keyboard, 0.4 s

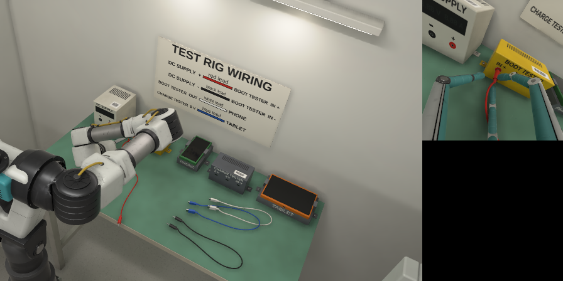R -174 1191 1214, 39 46 80, 90 2 -45, 29, tips 0 -27 199, 16 10 200, -15 9 199. Base. Camera 1233, 11 68 73, 99 -16 0

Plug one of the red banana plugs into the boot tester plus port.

> d7 r1 s2 i9 e1 l4 x1
